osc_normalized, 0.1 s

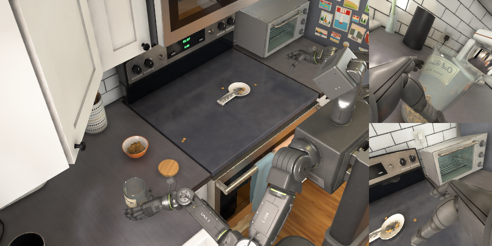R 548 -421 180, 55 61 -57, 74 -67 0, 81, tips 12 -12 103, 17 86 105, 3 90 105, -11 91 102, -23 89 85. L 469 565 75, 93 14 -34, 14 -99 0, 81, tips 12 27 93, 17 -106 93, 4 -106 95, -11 -107 91, -25 -102 74. Camera -360 982 1293, 57 -46 -68, -66 -75 -4

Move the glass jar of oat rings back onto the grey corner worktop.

[0.000, 0.000, 0.000, 0.000, 0.000, 0.000, -1.00, 0.000, 0.000, 0.000, 0.000, 0.000, 0.000, 0.000, 0.000, 0.000, 0.000, 0.000, 0.000, 0.000, 0.000, 0.000, -0.057, -0.005, 0.014, 0.000, 0.000, 0.000, -1.00, 0.000, 0.000, 0.000, 0.000, 0.000, 0.000, 0.000, 0.000, 0.000, 0.000, 0.000, 0.000, -0.005, -0.005, -0.011]
